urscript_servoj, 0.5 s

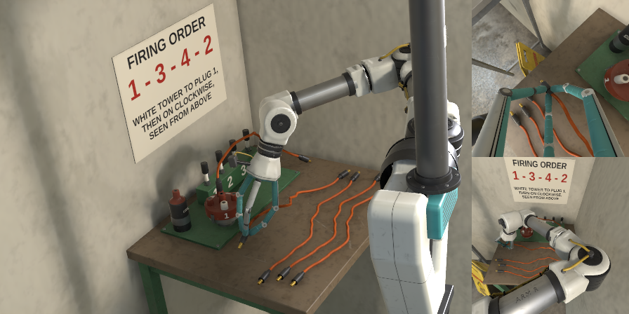R joints 102 76 -109 112 -84 58 -64, 490 -245 94, 24 32 -92, 15 -94 -29, 10, tips 0 -16 198, 10 1 199, -9 0 199. Torso joints 357. Base. Camera -255 1058 1125, 44 -76 -48, -89 -43 -13
servoj([1.7797, 1.3233, -1.9106, 1.9585, -1.4586, 1.0046, -1.1110])
rq_move(240)
set_thumb([0.000, -0.016, 0.198])
set_index([0.010, 0.001, 0.199])
set_middle([-0.009, 0.000, 0.199])
set_torso([0.357])
set_base([0.000, 0.000, 0.0000])

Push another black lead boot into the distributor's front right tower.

servoj([1.9549, 1.1471, -1.9052, 1.9115, -1.6732, 1.3439, -1.0787])
rq_move(255)
set_thumb([0.000, -0.010, 0.197])
set_index([-0.006, -0.006, 0.192])
set_middle([0.005, -0.005, 0.193])
